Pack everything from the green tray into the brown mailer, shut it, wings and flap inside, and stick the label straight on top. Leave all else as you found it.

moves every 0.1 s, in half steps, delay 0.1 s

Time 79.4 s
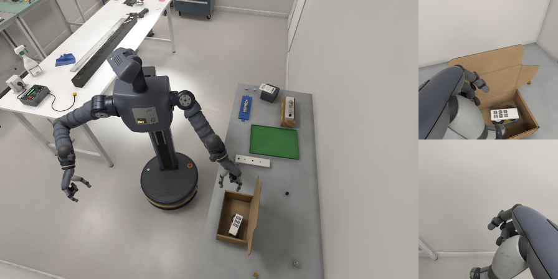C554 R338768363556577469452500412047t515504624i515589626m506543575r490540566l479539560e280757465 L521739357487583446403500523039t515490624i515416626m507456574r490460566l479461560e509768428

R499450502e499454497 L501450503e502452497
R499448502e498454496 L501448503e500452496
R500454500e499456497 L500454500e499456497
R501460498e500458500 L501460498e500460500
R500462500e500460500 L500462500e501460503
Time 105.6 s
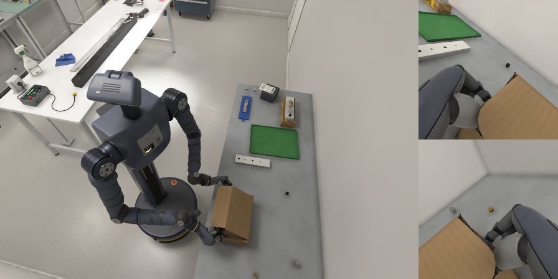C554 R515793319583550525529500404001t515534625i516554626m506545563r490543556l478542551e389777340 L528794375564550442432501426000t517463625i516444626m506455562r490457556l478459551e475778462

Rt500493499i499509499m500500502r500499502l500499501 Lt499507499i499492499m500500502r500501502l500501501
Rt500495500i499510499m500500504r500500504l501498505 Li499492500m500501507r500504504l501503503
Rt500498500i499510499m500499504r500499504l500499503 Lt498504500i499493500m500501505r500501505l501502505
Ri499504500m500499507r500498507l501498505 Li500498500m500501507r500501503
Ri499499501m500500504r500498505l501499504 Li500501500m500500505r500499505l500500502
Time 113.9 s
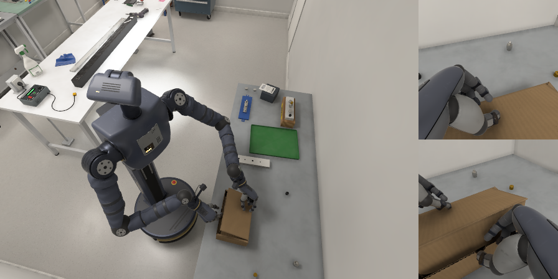C554 R510792348555577533552500415009t515530624i515565626m506544574r490540566l479539560e395770323 L547791349487582445403500523008t516469624i515436625m507457574r490460566l479461559e517752461

R460486509i500500499 L496526500
R459482510i501497499e471496490 L497520501
R464480509 L497518501t496503500
R475480506i500498500 L497518501t496502500
R482484503 L499518502t497501500
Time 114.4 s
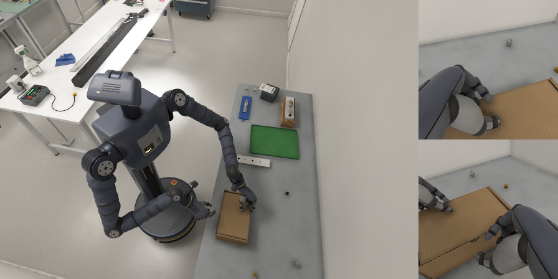C554 R500787350555576533552500415009t515530624i516564625m506544574r490540566l479539560e388769321 L547794349487582445403500523013t514475625i515436625m507457574r490460566l479461559e516754461

L500520500
L500520500503500499500t497500499
Lt497499499
hold
R501500498 Lt499497499i500501500
Lt501488497i501507498m500500499r500500499l500500499
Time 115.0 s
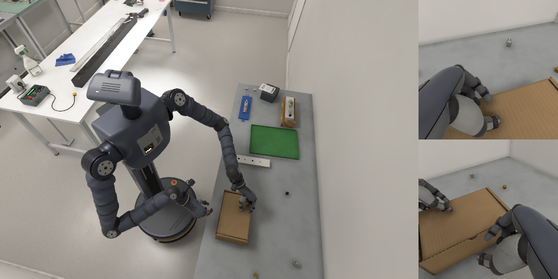C554 R498786351555577533552500415009t515530624i515564625m506544574r490540566l479539560e388769321 L547795349487582445403501524013t514475625i516437625m507457574r490460566l479461559e516754461

R500496493 L500514500t502481495i502514495m500500497r500500497l501500497
R493484484 L500508500t502478493i503519493
R481466473 L501490503t501486495i502514495m500500497r500500497
R471448462 L505466508t500493498i501506498m500500497r500500497l501499497
R470446461e481468458 L510446515t498511504i497488504m500500502r500500502l500500502e520472517
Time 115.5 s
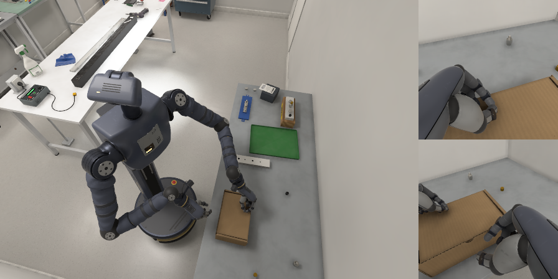C554 R495780346555577534552500415009t515530624i515564625m506544574r490540566l479539560e384766316 L547794349487583446403500523000t517459621i518448621m507456570r490460563l479461556e517753462

R479464473 L513450517m500501504r500500502l500500502
L510474511m499500505r500501503l500501503
Lr500500502l500500502
Lt500501500i500499500
R500500500
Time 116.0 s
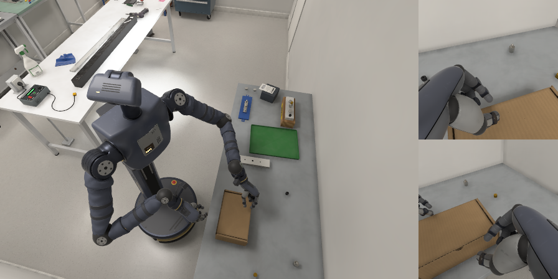C554 R491774342555577534552500415009t515530624i515564625m506544574r490540566l479539560e383763312 L549786352487583446403500524008t515470625i515437625m506457574r490460565l479461559e519749464

hold
R497498498 L501496503
R493492491 L505486508
R491490488 L511470516
R493494491 L518452525
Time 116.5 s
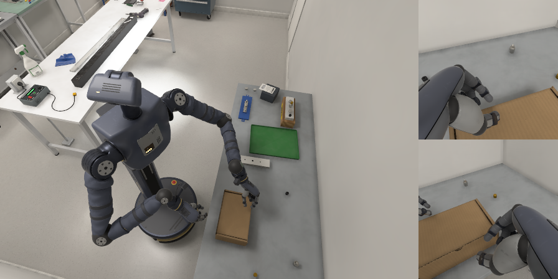C554 R490773340555577533552500415009t515530624i515564625m506544574r490540566l479539560e381762311 L550784353487583446403500523008t515469624i515437625m506456575r490460566l479461559e520748466

R497498498 L520446528
L518456525
L513470517
L505486508
hold
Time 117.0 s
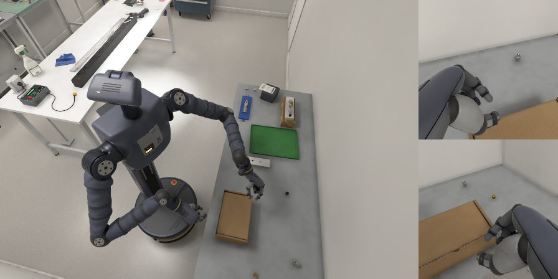C554 R490773340555577534552500415009t515530624i515564625m506544574r490540566l479539560e381761311 L554773359487583446403500523008t515469624i515437625m506456575r490460566l479461559e523743471

hold
hold
hold
L500500500 B500500504
B500500509
B500500516
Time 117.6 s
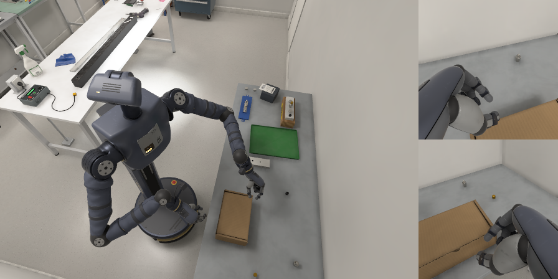C554 R490773340555577534553500415009t515530624i515564625m506544574r490540566l479539560e382761311 L555773360487583446403500523008t515469624i515437625m506456575r490460566l479461559e522743472

B500500522
L501500503 B500500527
R502500501 B499500532
B499500537
B500500543
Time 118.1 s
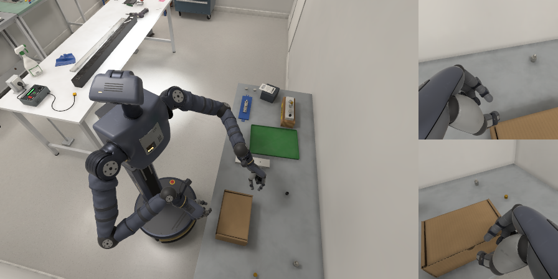C554 R498773349551577539561500421009t515530624i515564625m506544574r490540566l479539560e394761309 L560773375493583445401500513008t515469624i515437625m506456575r490460566l479461559e516743484

B500500548
R501500503 L502500501 B499500553
L501500503 B499500557
B499500561
B499500564
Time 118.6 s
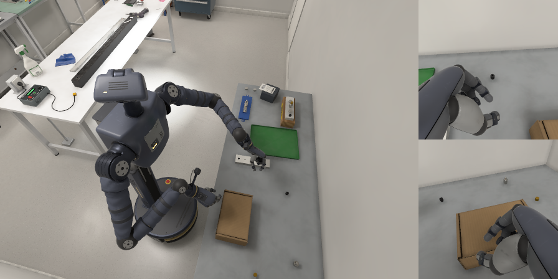C554 R510773368542577548575500434009t515530624i515564625m506544574r490540566l479539560e417761309 L565773406504583444400500493008t515469624i515437625m506456575r490460566l479461559e500742506

B500500568
B500500572
R502500501 B499500575
L499500502 B499500577
B499500580
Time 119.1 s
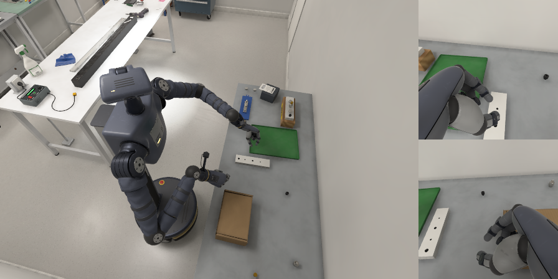C554 R520773398528577558590500457009t515530624i515564625m506544574r490540566l479539560e447762316 L563773449518583447406500467008t515469624i515437625m506456575r490460566l479461559e472742528

B499500582
L500500500 B499500583
B499500584
B499500585
B499500585
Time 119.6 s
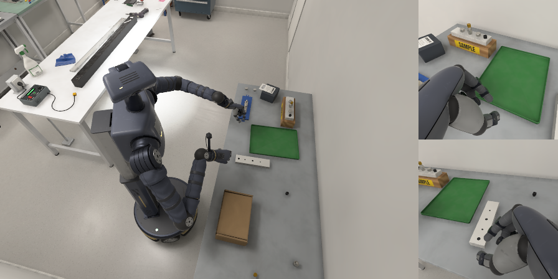C554 R520773434508577564599500487009t515530624i515564625m506544574r490540566l479539560e477762334 L545773496534583456421500439008t515469624i515437625m506456575r490460566l479461559e434742543

B499500585
B499500585
B499500584
B499500582
B499500580
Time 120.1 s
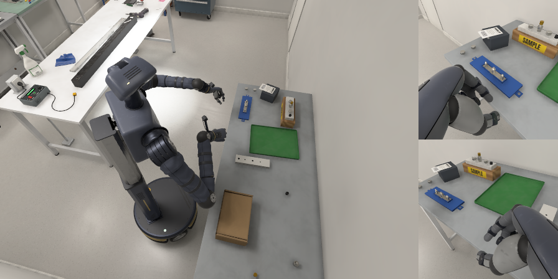C554 R509773470488577563598500519009t515530624i515564625m506544574r490540566l479539560e500762360 L513773537546583469444500417008t515469624i515437625m506456575r490460566l479461559e394742546

B499500579
B499500576
B499500573
B500500570
B500500567
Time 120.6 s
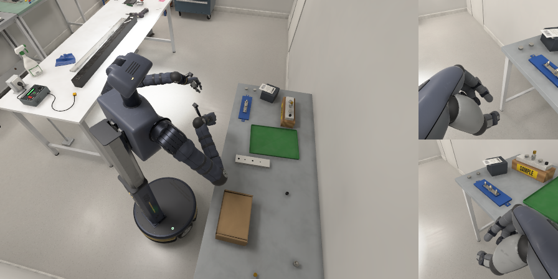C554 R490773497470577557588500547009t515530624i515564625m506544574r490540566l479539560e513762390 L475773562553583484470500404008t515469624i515437625m506456575r490460566l479461559e358742537

B499500562
B499500558
B499500554
R501500498 B499500550
L503500499 B500500544
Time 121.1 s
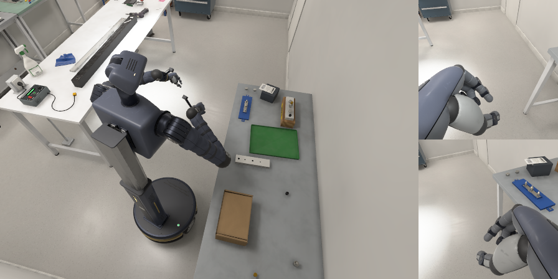C554 R470773514458577549576500565009t515530624i515564625m506544574r490540566l479539560e516762413 L440773574556583496493500400008t515469624i515437625m506456575r490460566l479461559e333742523

B500500539
R503500499 B500500534
B499500529
B499500523
L501498498 B500500517
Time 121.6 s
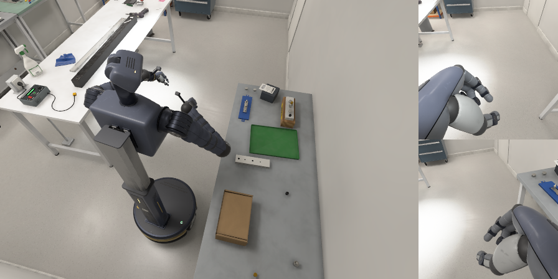C554 R457773521452577543566500575009t515530624i515564625m506544574r490540566l479539560e516761426 L420773577556583503506500400008t515469624i515437625m506456575r490460566l479461559e321743514

R501500498 L503498499 B500500511
L504500500 B500500506
R503500499 B502500499
B507500490
B513500480
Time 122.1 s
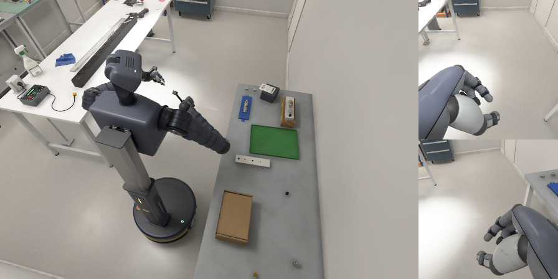C554 R455772523451577541564500577009t515530624i515564625m506544574r490540566l479539560e517761429 L416772578556583505509500400008t515469624i515437625m506456575r490460566l479461559e321743514

B520499470
L504504505 B526499460
R505502503 B532499453
L504502500 B537498446
L504500500 B542498438
